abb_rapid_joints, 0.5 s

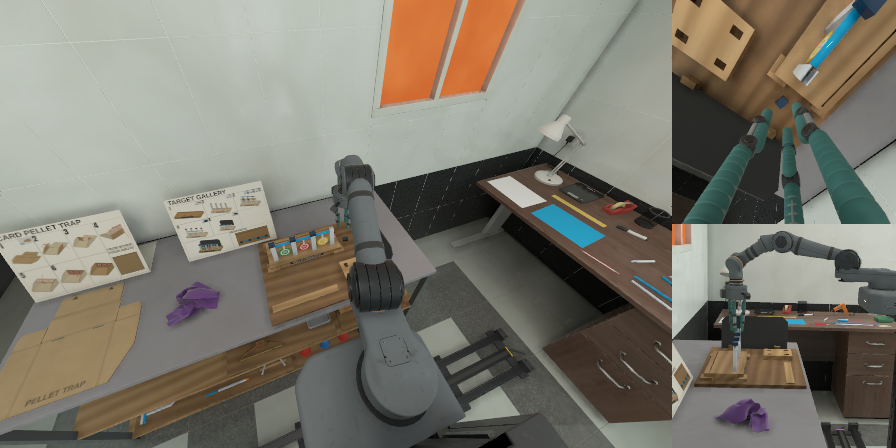R joints 7 7 69 55 -18 68 -24, 691 -139 141, -1 1 -100, 15 99 0, 37. Torso joints 885. Base. Camera 15 141 919, 64 -23 -73, -34 -94 0
MoveAbsJ [6.9,7.3,68.6,54.7,-18.4,67.6,-24.3], vmax, fine, tool0;
g_MoveTo 36.5;
Set_torso [885.4];
Set_base [0.0,0.0,0.0];

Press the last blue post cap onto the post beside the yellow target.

MoveAbsJ [7.6,7.6,80.0,48.3,-16.1,60.3,-19.8], vmax, fine, tool0;
